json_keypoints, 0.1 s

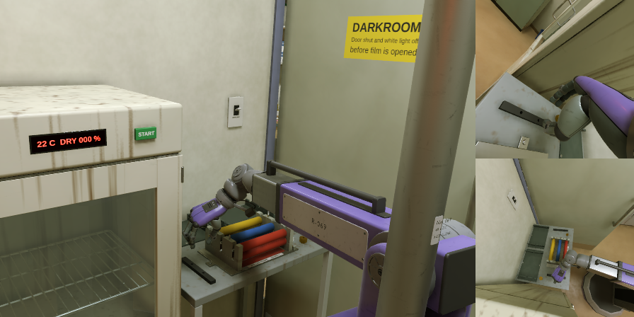R 680 102 99, 27 2 -96, 5 100 3, 36, tips 15 22 122, 23 73 123, 6 73 123, -8 31 78, -18 32 70. Base. Camera -314 550 652, 84 -47 -26, -48 -88 5
{"arm": {"points": [647.9, 100.2, 214.5, 678.7, 74.3, 97.9, 681.4, 130.6, 99.8], "thumb": [15.4, 21.6, 121.7], "index": [23.3, 72.9, 122.9], "middle": [6.3, 73.1, 123.1], "ring": [-8.3, 31.3, 78.0], "little": [-18.2, 32.2, 70.0]}, "base": [0.0, 0.0, 0.000]}

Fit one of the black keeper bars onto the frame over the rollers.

{"arm": {"points": [654.2, 99.2, 177.6, 684.9, 76.4, 60.4, 676.5, 132.3, 61.0], "thumb": [15.3, 21.7, 121.7], "middle": [6.3, 73.7, 123.0], "ring": [-8.4, 30.6, 77.2], "little": [-18.0, 32.2, 70.0]}}
